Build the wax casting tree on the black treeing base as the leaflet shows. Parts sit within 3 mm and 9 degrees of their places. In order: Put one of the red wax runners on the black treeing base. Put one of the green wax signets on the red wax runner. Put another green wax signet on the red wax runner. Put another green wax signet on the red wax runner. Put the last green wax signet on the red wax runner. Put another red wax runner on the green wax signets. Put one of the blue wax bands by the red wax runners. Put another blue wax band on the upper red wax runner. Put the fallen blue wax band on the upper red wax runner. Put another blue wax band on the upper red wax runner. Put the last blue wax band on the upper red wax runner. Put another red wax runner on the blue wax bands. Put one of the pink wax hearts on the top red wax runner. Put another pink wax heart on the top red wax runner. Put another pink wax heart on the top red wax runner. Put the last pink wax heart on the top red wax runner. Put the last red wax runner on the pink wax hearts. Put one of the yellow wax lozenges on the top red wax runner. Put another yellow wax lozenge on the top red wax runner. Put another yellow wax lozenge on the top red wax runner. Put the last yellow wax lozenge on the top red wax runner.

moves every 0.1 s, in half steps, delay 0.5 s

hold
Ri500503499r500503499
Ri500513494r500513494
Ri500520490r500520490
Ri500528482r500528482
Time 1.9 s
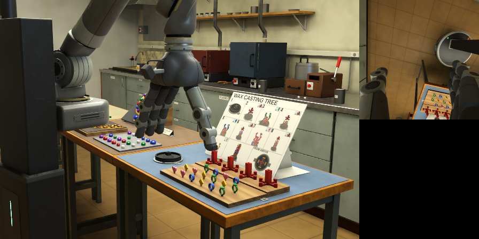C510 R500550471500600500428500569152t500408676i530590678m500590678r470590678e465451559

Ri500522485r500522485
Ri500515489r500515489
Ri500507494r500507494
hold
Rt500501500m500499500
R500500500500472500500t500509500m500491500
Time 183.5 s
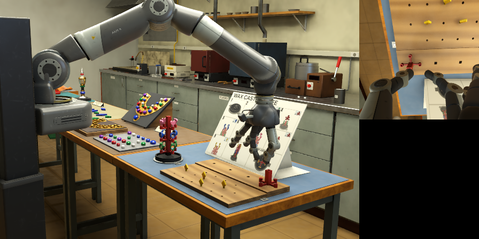C510 R572596588500600500448500585026t500474676i530625657m500524678r470622659e485481598

hold
R500512500
R500526500
R500530500
R500526500
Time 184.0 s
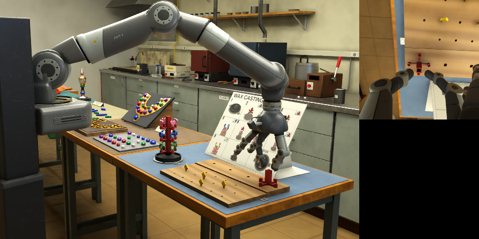C510 R575599585500600500444500583026t500474676i530625657m500524678r470622659e487485595

R499520502
R499512502
hold
R498502499499500502500
hold
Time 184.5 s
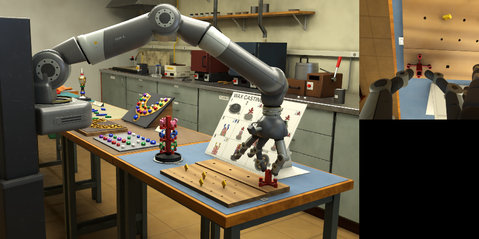C510 R575604585500600500444500583026t500474676i530625657m500524678r470622659e489488595

R500500500
Rt500504500m500496500r500502498
Rt500510500m500489500
Rt500503499i500498502m500496499r500501499
Rt500502500i500500501m500498500r500503497
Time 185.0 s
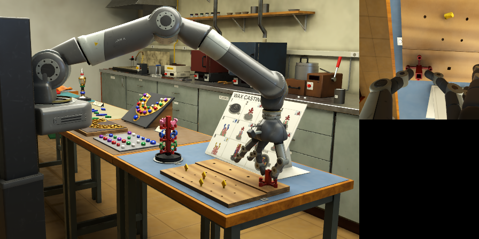C510 R575606585500600500444500583026t500474676i530625657m500524678r470622659e489489595

Rt500501500m500499500
Rt500504499i500498502m500493498r500501499
R500498500i500494505m500493498r500498502
R500486500i500493506r500496503
R497470503i500494505r500496503
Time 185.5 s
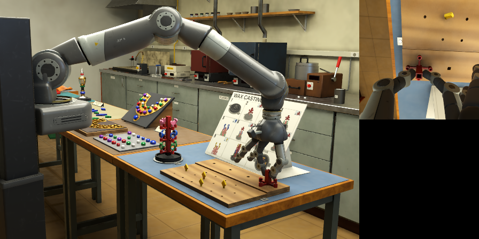C510 R575606585500600500444500583016t500479675i530624657m500518678r470621660e489489595

R482456519i500494504r500496503
R464446537i500497503r500494504e466440532
R445448558i500497502r500494504
R432454568i500495504
R426458572r500495503
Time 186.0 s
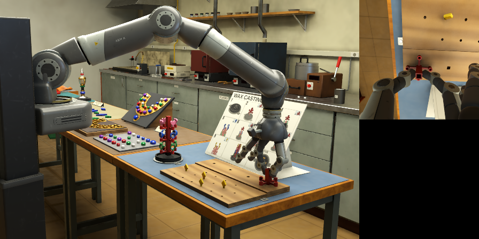C510 R575603585500600500444500583013t500480675i530618663m500516678r470617664e488487595

R425460574i500497502r500495503
R427464574i500502498r500495503
R427466574e440450538
R427466574i500500499
R427464576i500496502
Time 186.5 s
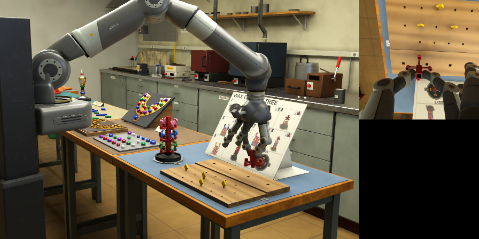C510 R560590601501600500444500583013t500480675i530611668m500516678r470610668e476468605

R425464574i500494504
R425464574
R427464574
R427464574
R427464574e439472517
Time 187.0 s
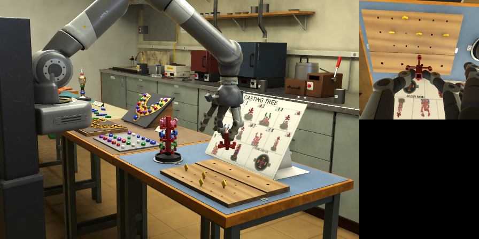C510 R537579624501600500444500583013t500480675i530609668m500516678r470605671e459454614

R427464574
R427466574
R427466574
R427466574
R425468574
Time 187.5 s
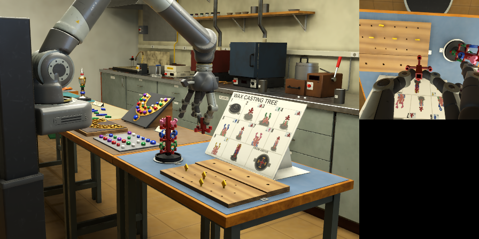C510 R519570642500600500444500583013t500480675i530606671m500516678r470605671e442444618

R432474568
R442482559500500500500
R463496539
R479508520
R493508508
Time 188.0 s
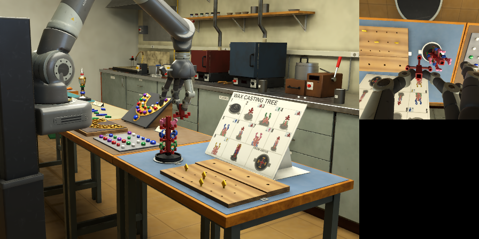C510 R499561663500600500444500583013t500480675i530606671m500516678r470605671e428438619

R499504502
hold
R500500500
R500500500
R500504500
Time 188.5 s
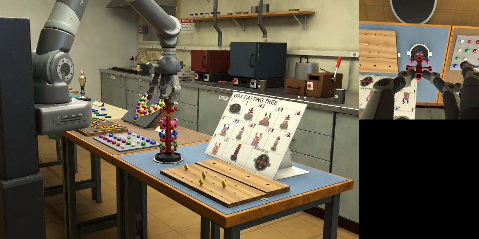C510 R489560672500600500445501583013t500480675i530606671m500516678r470605671e424438620

R501510498501500503500
R501512498
R503512499500500500500
R500512500
R497512501
R500510500
R500508500
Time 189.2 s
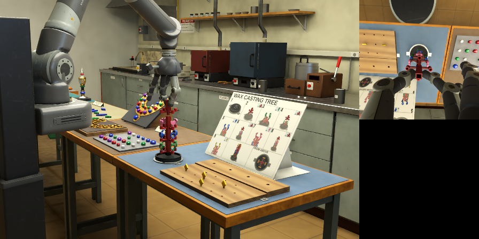C510 R489561672499600500445499583013t500480675i530606671m500516678r470605671e425438621

hold
hold
R500500500
hold
hold
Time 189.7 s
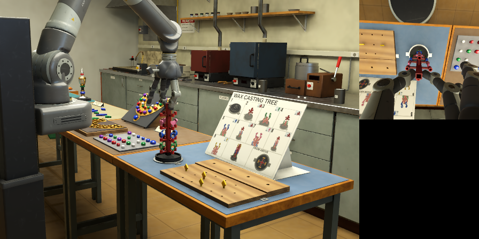C510 R489565672499600500444500583013t500480675i530606671m500516678r470605671e426439622

hold
hold
hold
hold
hold
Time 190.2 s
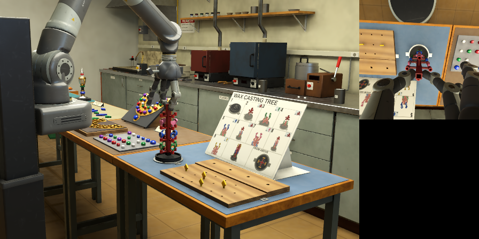C510 R489565672499600500444500583013t500480675i530606671m500516678r470605671e426439622

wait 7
Rt500502499m500498499
R500498500t500501500m500499500
R500496500t500499500m500501500
R500496500t500497500m500502500
R500494500t500496500m500504500
R500492500t500495500i500503498m500505500r500503498
R501484498i500511493m500505500r500511493e490496498
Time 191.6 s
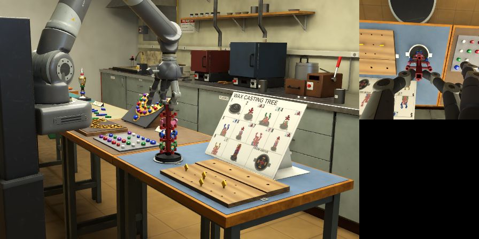C510 R489565672499600500444500583013t500480675i530606671m500517678r470605671e426439622

R504476491i500514490r500514490
R510474470i500513490r500514490
R522476444t500499500i500506495r500509493
R531484422i500508493r500506495
R534492408i500505496
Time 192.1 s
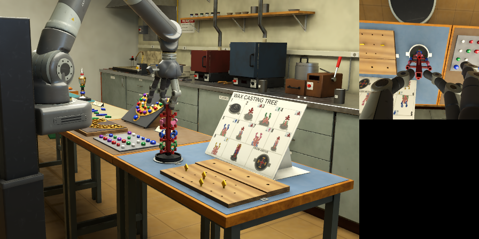C510 R489563672499600500444500583023t500476676i530609669m500522678r470609669e424439622

R536500404i500504496
R535506406500500500500i500502498r500502498
R535524413
R533542418500500500500
R527564431r500503497
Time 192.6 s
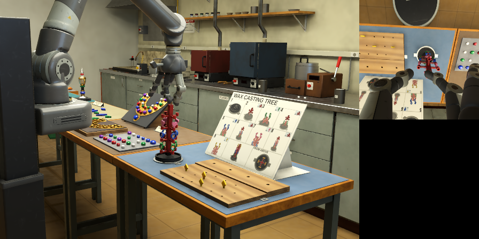C510 R497557653499600500444499583026t500474676i530623659m500523678r470623659e424435613

R521580446
R514590460e552530527
R511594472e555536528
R508598480e559540526
R504598484e560544522
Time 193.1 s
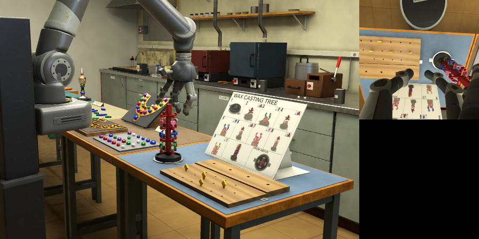C510 R505569631499600501444499583026t500474676i530624657m500523678r470623659e431436609

R501588492503500499500e556542516
R501574498
R501552498
R500532500
R499514502
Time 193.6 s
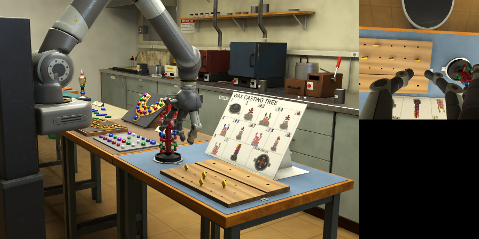C510 R507595624498600501444499583026t500474676i530624657m500523678r470622659e447446616

hold
hold
hold
hold
R500500500
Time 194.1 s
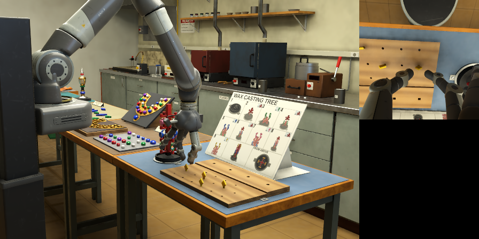C510 R508606624499600501444498583026t500474676i530624657m500523678r470622659e456453618

hold
hold
hold
R499512497
R498524495
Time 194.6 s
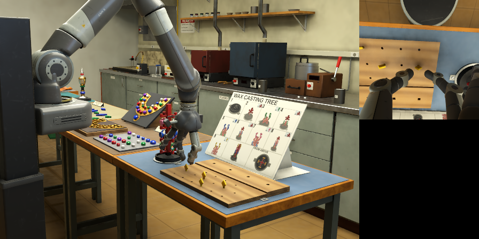C510 R508606624499600502444498583026t500474676i530624657m500523678r470622659e456453618

R499530497
R500528500
R500518500
R498510499
R498504499
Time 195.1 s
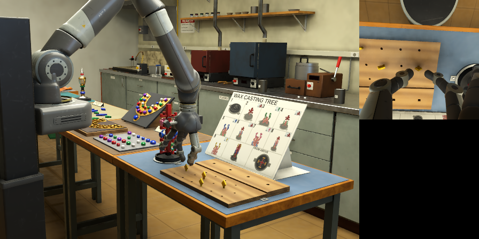C510 R507608624499600502444498583026t500474676i530624657m500523678r470622659e457454618

R500502500
hold
hold
Rt500504500m500496500r500502498
hold
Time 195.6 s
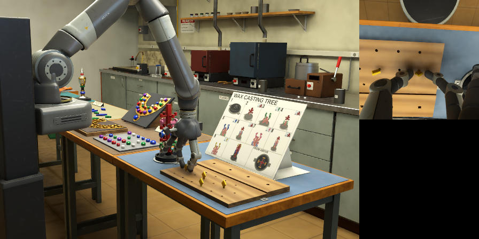C510 R507613624499600502444498583026t500474676i530624657m500523678r470622659e460457618

Rt500504500m500496500
Rt500504500m500496500r500503497
Rt500501499i500498501m500498499r500502498
Ri500495504m500498499r500501499
R500498500i500494505r500500499
R500486500t500502500m500497499r500500499
R500470500i500496503r500501499
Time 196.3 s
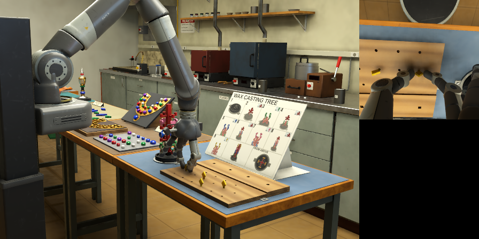C510 R507613624499600502444498583020t500477676i530624657m500520678r470621660e460457618

R499446502
R499426502
R496408505e438452493
R494398509i500499501r500503497
R492394514
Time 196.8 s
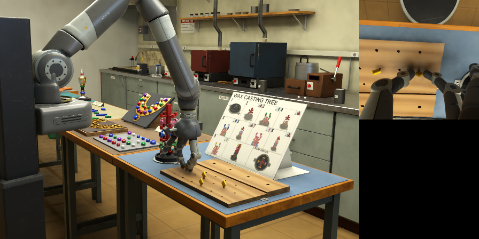C510 R507611624499600502444498583020t500477675i530618662m500520678r470616664e458455618

R489396517
R485400526
R479404537
R471414551
R463428565
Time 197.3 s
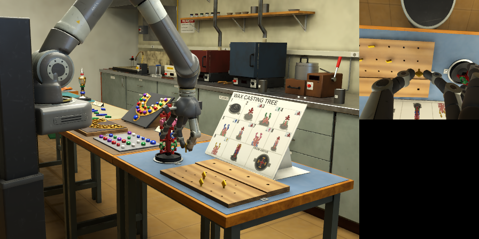C510 R507587625500600502444498583019t500478676i530616664m500520678r470616665e441442613

R456452579
R449476590
R448496593499500502500
R449506591499500502500
R453516580e490510537
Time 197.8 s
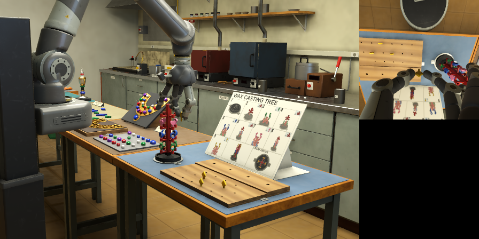C510 R499560637500600502444498583019t500478676i530615664m500520678r470614666e425433606

R460522568
R477524542
R491524516
R499516502
hold
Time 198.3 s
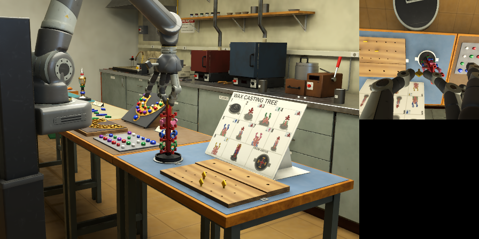C510 R487558659499600501444499583019t500478676i530615664m500520678r470614666e420434613

R500500500
hold
hold
R501502498499500497500
R501506498497500497500
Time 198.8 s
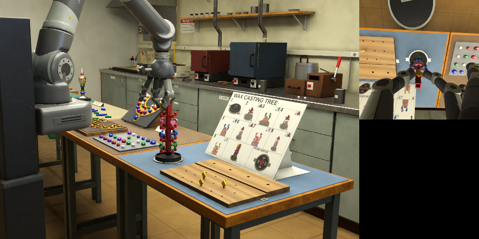C510 R482563667499600501445498583019t500478676i530615664m500520678r470614666e421435617

R498510499
R500512500
R500512500
R500510500
R500508500
R500506500
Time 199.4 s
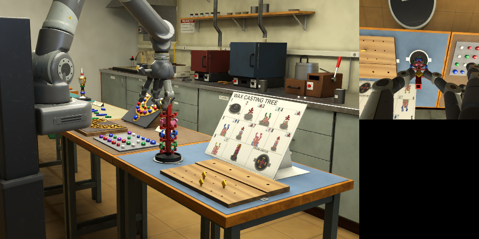C510 R482564667500600500444500583019t500478676i530615664m500520678r470614666e421436618

R500504500
hold
hold
hold
hold
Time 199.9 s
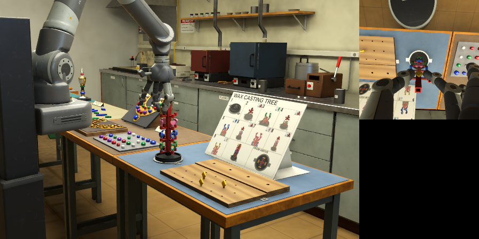C510 R482567667500600500444500583019t500478676i530615664m500520678r470614666e422436619

hold
hold
hold
hold
hold
Rm500498500r500504497
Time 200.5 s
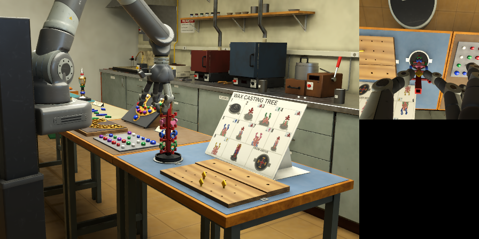C510 R482567667500600500444500583019t500478676i530615664m500520678r470614666e422437619

R500498500t500501500m500499500r500501499
Rt500499500m500501500r500501500
R500496500t500497500m500502500
R501494498t500497500m500503500r500501499
R501490498r500499501
R501480498t500498500i500504497r500505496
R501468496i500507495r500508494
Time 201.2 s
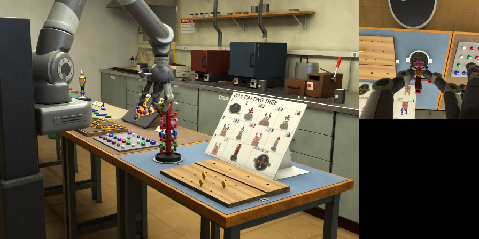C510 R482567667500600500444500583020t500477676i530615664m500521678r470613667e422436619

R513456479i500507494
R526450456i500505496r500505496
R543466431i500502498r500505496
R554490414i500505496r500505496
R558510407i500503497r500504496
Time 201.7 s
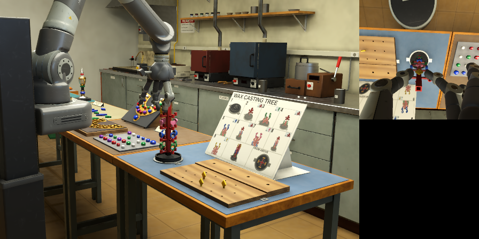C510 R483564667500600500444500583026t500474676i530617663m500523678r470616665e420435616

R558520409500500500500r500503497
R556526408
R557528406500500500500
R557528406e538512502
R555530410
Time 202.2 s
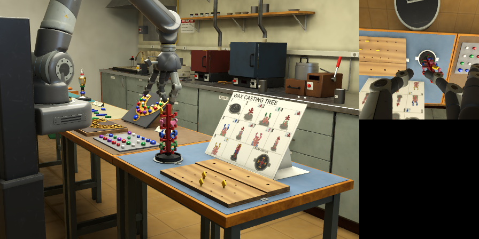C510 R494556648500600500444500583027t500474676i530624658m500524678r470623659e422433608

R553540416500500500500
R551554419
R545572430
R536586443
R525596458501500498500
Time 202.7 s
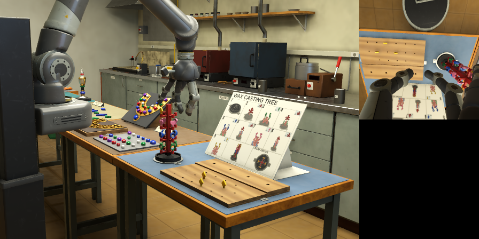C510 R510564622499600501444499583027t500474676i530625657m500524678r470624657e432436607

R518600471
R512596481e561550509
R506586491
R500562500
R499540502
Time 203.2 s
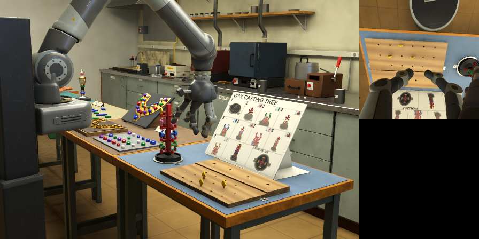C510 R521585604498600501444498583027t500474676i530625657m500524678r470624657e452446607

R500518500
hold
hold
hold
R498512499
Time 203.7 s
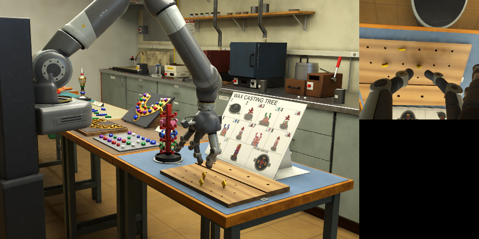C510 R523604602499600501444498583027t500474676i530625657m500524678r470624657e465457608

R496526499
R498530499
R500526500
R500518500
R500512500
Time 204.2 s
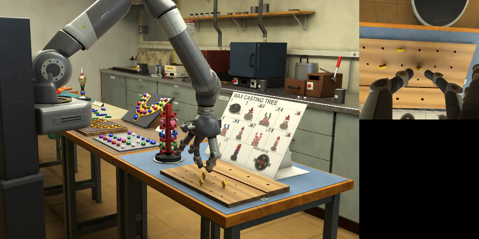C510 R523606602499600501444499583027t500474676i530625657m500524678r470624657e465457608

hold
hold
hold
hold
Rt500505500m500495500
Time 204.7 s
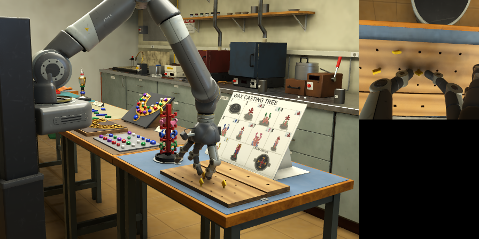C510 R522613601499600501444498583027t500474676i530625657m500524678r470624657e469461608

hold
Rt500505500m500495500
Rt500502499i500499501m500497499
Ri500496503r500496503
Rt500503499i500494505m500495498r500494505
R500492500i500494505m500496499r500494505
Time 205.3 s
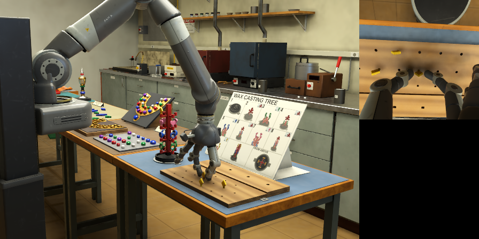C510 R522613601499600501444498583021t500476676i530625657m500521678r470624657e469461608

R500480500i500495504r500495504
R497460501
R497438503
R497418507e451456504
R494406515e441452507
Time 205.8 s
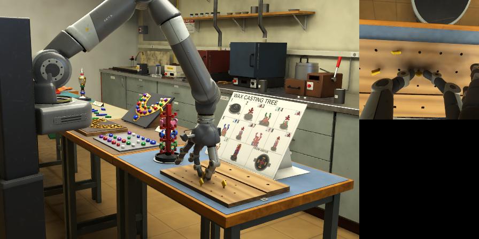C510 R523612601499600501444499583019t500478676i530619662m500520678r470619662e469461608

R492402527e438452505
R487404538e436456505
R482412551i500499501r500499501e438464505
R479420565e441470507
R476434577499500502500e448476512
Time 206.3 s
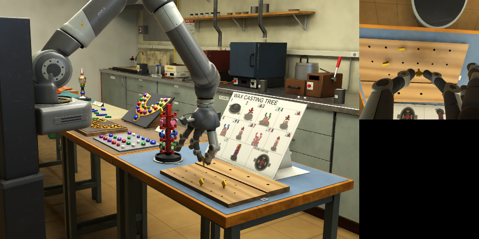C510 R521591604500600502444498583019t500478676i530617663m500520678r470617663e457450608

R472448586
R470458591
R467466594
R467468594
R469468595
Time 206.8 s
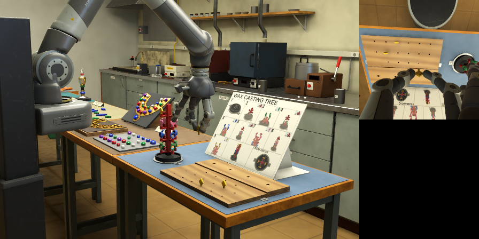C510 R517571618500600502444498583019t500478676i530616664m500520678r470616664e440440609

R469470595
R466472596
R466476596
R467484599e486510535
R469502589e492516542
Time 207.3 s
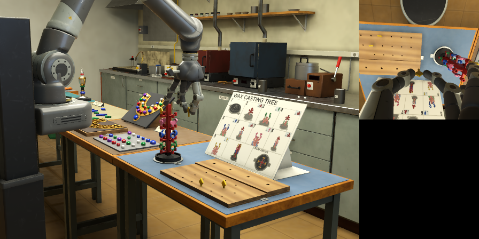C510 R508561644499600501444499583019t500478676i530616664m500520678r470616664e431437614

R476524572
R484536545
R494534519502500501500
R499524504
hold
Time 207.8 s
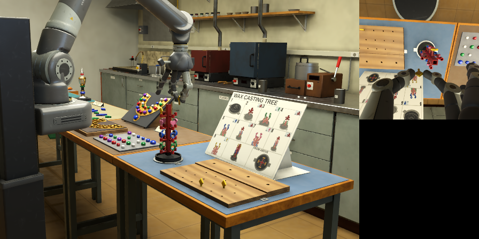C510 R499556670499600501444499583019t500478676i530616664m500520678r470616664e427439622

hold
hold
hold
R501504498501500503500
R501508498505500504500
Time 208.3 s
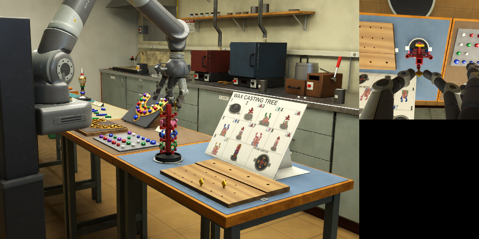C510 R497563677499600501444498583019t500478676i530616664m500520678r470616664e428443627

R503510499
R501510498
R500512500
R499512502
R500508500
R500506500
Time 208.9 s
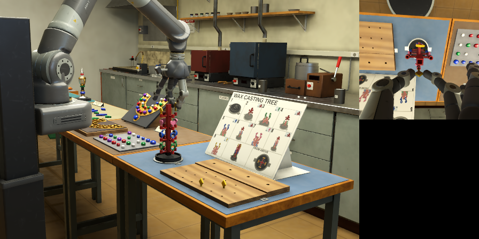C510 R497565676497600504445495583019t500478676i530616664m500520678r470616664e430443627

hold
hold
hold
hold
hold
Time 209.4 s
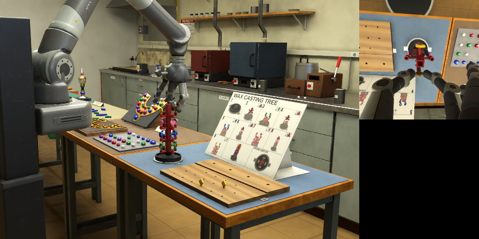C510 R497567676497600504444495583019t500478676i530616664m500520678r470616664e431444628

Rt500501500m500497499
R500498500m500499500
Rt500499500m500501500
R500496500t500498500m500502500
R500494500t500496500m500504500
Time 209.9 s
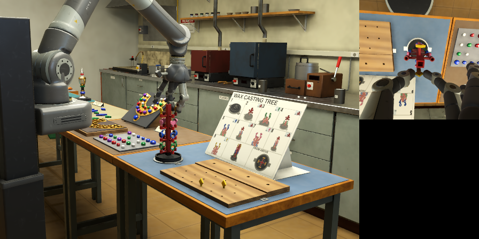C510 R497567676497600504444495583019t500478676i530616664m500520678r470616664e431444628

R500490500
R501480498i500503498r500503498
R500468494i500506495r500506495
R506456474i500507495r500507495
R511454451i500505495r500505495
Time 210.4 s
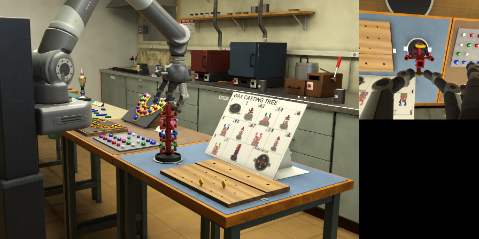C510 R497567676497600504444495583023t500476676i530616664m500522678r470616664e430443627

R518472421i500504497r500504497
R524498402
R526518396
R526528396498500499500
R525532398e513498484
